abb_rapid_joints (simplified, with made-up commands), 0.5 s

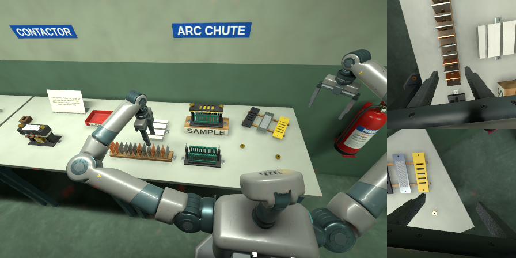R joints 135 43 -112 78 -61 106 -111, 602 -359 278, 0 0 -100, -58 -81 0, 128. L joints -22 106 45 107 112 -105 -61, 444 512 167, 0 -1 -100, 100 -1 0, 66. Torso joints 566. Base. Camera -168 157 923, 67 13 -73, 13 -99 -6
T_ROB_R: MoveAbsJ [134.7,43.3,-111.6,78.4,-61.1,106.3,-111.2], v10, fine, tool0;
T_ROB_R: g_MoveTo 128.0;
T_ROB_L: MoveAbsJ [-22.3,106.3,45.3,106.9,112.1,-105.4,-61.1], v10, fine, tool0;
T_ROB_L: g_MoveTo 66.0;
Set_torso [566.2];
Set_base [0.0,0.0,0.0];

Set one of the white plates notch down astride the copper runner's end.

T_ROB_L: MoveAbsJ [-22.8,100.1,41.6,107.2,104.6,-104.6,-65.9], v150, fine, tool0;
Set_base [0.0,0.2,0.0];
